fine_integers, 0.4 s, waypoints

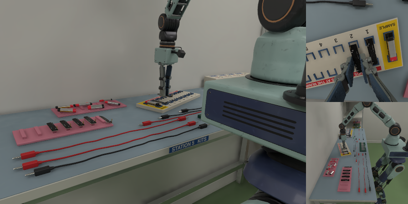R 563 -130 58, 1 0 -100, -32 95 0, 16. Base. Camera -188 500 284, 77 -58 -27, -60 -80 4
56311,-13049,5837,-5043,30949,32,1631,0,0,0

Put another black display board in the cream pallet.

56273,-13051,5024,-5031,30944,17,1151,-13,0,-1
